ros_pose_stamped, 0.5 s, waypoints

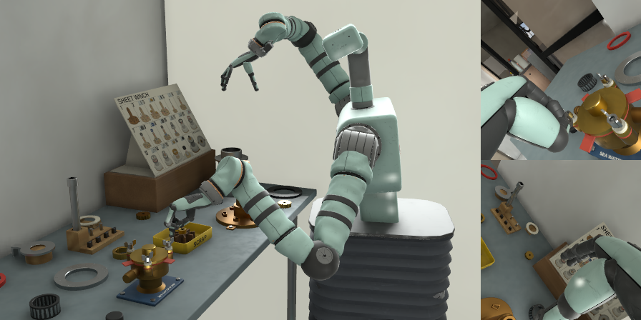R 404 1 442, 0 0 -100, 100 0 0, 81, tips 13 -10 103, 18 89 104, 3 90 105. L 475 456 152, 31 14 -94, -72 -61 -33, 0, tips 24 -43 70, 14 -45 106, 5 -38 69. Base. Camera 63 1647 667, 20 -95 -26, -98 -20 -1
right_pose: {position: {x: 0.4038, y: 0.0009, z: 0.4419}, orientation: {x: 0.707, y: 0.707, z: 0.000, w: 0.000}}
right_gripper: {position: 0.0806}
right_thumb: {thumb_x: 0.0126, thumb_y: -0.0103, thumb_z: 0.1033}
right_index: {index_x: 0.0178, index_y: 0.0890, index_z: 0.1043}
right_middle: {middle_x: 0.0034, middle_y: 0.0896, middle_z: 0.1053}
left_pose: {position: {x: 0.4746, y: 0.4561, z: 0.1520}, orientation: {x: -0.891, y: 0.419, z: -0.110, w: 0.132}}
left_gripper: {position: 0.0000}
left_thumb: {thumb_x: 0.0241, thumb_y: -0.0432, thumb_z: 0.0701}
left_index: {index_x: 0.0137, index_y: -0.0445, index_z: 0.1059}
left_middle: {middle_x: 0.0048, middle_y: -0.0376, middle_z: 0.0687}
base: {forward: 0.0000, left: 0.0000, turn_left: 0.000}

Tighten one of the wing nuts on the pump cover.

right_pose: {position: {x: 0.4038, y: 0.0002, z: 0.4420}, orientation: {x: 0.707, y: 0.707, z: -0.002, w: -0.001}}
left_pose: {position: {x: 0.4923, y: 0.4305, z: 0.1501}, orientation: {x: -0.891, y: 0.419, z: -0.110, w: 0.132}}
left_thumb: {thumb_x: 0.0183, thumb_y: -0.0374, thumb_z: 0.0681}
left_index: {index_x: 0.0141, index_y: -0.0413, index_z: 0.1053}
left_middle: {middle_x: 0.0048, middle_y: -0.0366, middle_z: 0.0627}
base: {forward: 0.0002, left: -0.0002, turn_left: -0.001}
